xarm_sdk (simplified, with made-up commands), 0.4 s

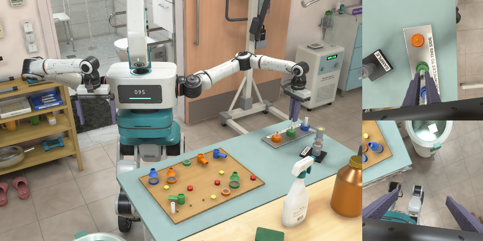R 321 -160 226, 0 0 -100, 1 -100 0, 128. L 75 739 107, 0 0 -100, -83 -55 0, 13. Base. Camera 1713 281 1030, -87 -5 -50, -5 100 -2
right.set_servo_cartesian([320.6, -160.2, 225.7, -179.9, 0.0, 0.5])
right.set_gripper_position(850)
left.set_servo_cartesian([74.7, 738.9, 106.5, 180.0, 0.0, -56.6])
left.set_gripper_position(88)
base.move(0.0, 0.0, 0.0)

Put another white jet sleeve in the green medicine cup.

right.set_servo_cartesian([320.7, -160.2, 225.5, -179.9, 0.0, 0.5])
left.set_servo_cartesian([74.7, 739.6, 83.7, 180.0, 0.0, -56.5])
left.set_gripper_position(63)
